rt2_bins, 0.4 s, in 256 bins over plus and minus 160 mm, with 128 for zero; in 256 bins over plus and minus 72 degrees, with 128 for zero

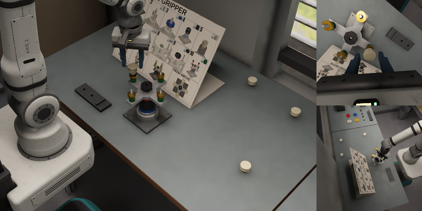R 396 -40 198, -1 0 -100, -59 81 1, 44. Base. Camera -301 -833 1068, 50 49 -71, 70 -72 0

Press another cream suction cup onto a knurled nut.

0 134 78 144 128 128 148 139 128 128 128
